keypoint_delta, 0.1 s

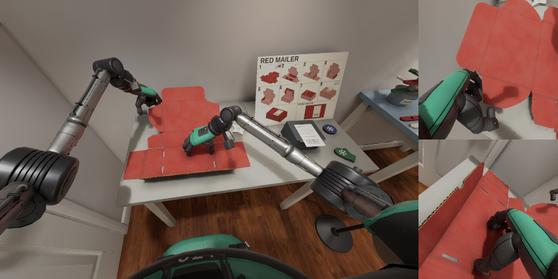R -30 519 343, -1 100 1, -100 -1 -6, 76, tips 15 2 124, 21 93 125, 4 93 125, -13 93 121, -27 93 108. L -245 435 494, -12 98 -13, -62 -18 -77, 19, tips 17 -23 107, 17 -70 108, 6 -43 74, -10 -40 66, -22 -39 60. Base. Head -8 46. Camera 536, 1 78 62, 100 -1 0

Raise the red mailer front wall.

R506491502522500496482502500t500489500i500506501m499521500r500507500l500507497 L499501502498500496503502503i500500500m500500500r500500500l500500500
